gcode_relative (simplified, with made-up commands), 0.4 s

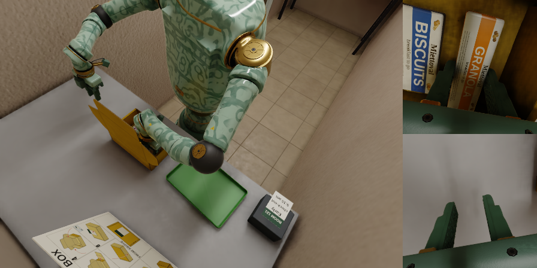R 444 -210 135, 5 1 -100, -30 96 -1, 34. L 362 103 28, 0 0 -100, -25 97 0, 37. Base. Camera 539 543 876, -40 -38 -84, -78 61 9

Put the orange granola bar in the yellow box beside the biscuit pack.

T2 G91 G1 X0.3 Y-0.1 Z-7.9 A0.2 B0.1 C0.1 S52.2
